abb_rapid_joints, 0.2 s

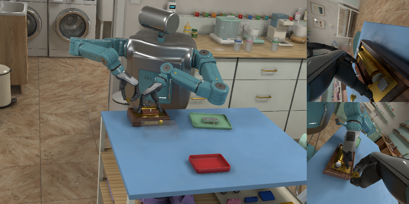R joints 116 30 -91 88 124 -67 -45, 525 -48 939, 0 0 -100, -16 99 0, 19, tips 15 28 125, 23 61 126, 7 64 125. L joints 89 28 -81 137 32 -93 29, 468 47 867, 49 29 -82, -50 87 1, 68, tips 15 10 124, 15 -102 125, 6 -44 74. Torso joints 164. Base. Camera 2238 413 1680, -90 -18 -39, -23 97 9
T_ROB_R: MoveAbsJ [115.5,30.4,-90.8,88.2,123.8,-67.4,-45.5], vmax, fine, tool0;
T_ROB_R: g_MoveTo 19.3;
T_ROB_R: Set_thumb [14.9,28.1,124.9];
T_ROB_R: Set_index [23.3,61.2,125.6];
T_ROB_R: Set_middle [6.6,63.6,124.8];
T_ROB_L: MoveAbsJ [89.3,28.1,-81.0,137.4,32.5,-93.4,28.6], vmax, fine, tool0;
T_ROB_L: g_MoveTo 68.2;
T_ROB_L: Set_thumb [14.8,10.0,123.7];
T_ROB_L: Set_index [15.3,-102.4,124.8];
T_ROB_L: Set_middle [5.9,-43.9,74.1];
Set_torso [164.4];
Set_base [0.0,0.0,0.0];

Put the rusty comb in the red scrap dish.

T_ROB_R: g_MoveTo 4.1;
T_ROB_R: Set_thumb [15.1,39.5,122.2];
T_ROB_R: Set_index [22.4,56.6,124.3];
T_ROB_R: Set_middle [6.4,57.3,122.6];
T_ROB_L: g_MoveTo 61.4;
T_ROB_L: Set_thumb [15.8,5.0,124.7];
T_ROB_L: Set_index [15.3,-97.4,125.8];
T_ROB_L: Set_middle [5.9,-43.9,74.0];
Set_base [-0.1,0.0,0.0];
